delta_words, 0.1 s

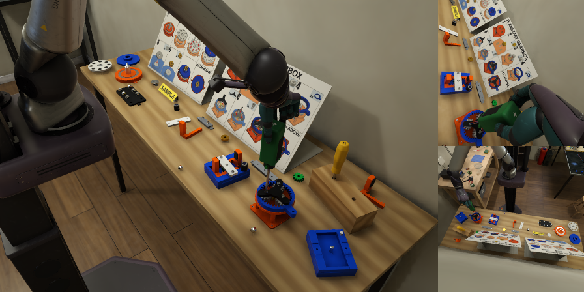R 132 479 626, 16 99 -5, 30 0 95, 34, tips 27 21 124, 22 72 126, 4 68 125, -10 43 56, -22 42 51. Base. Camera 762, 0 64 77, 100 0 0

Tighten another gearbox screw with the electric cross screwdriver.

R left 1 up 4 away 1 ccw 2 close 15t497531491i499482495m500488494r500499500l501499501 B500500500
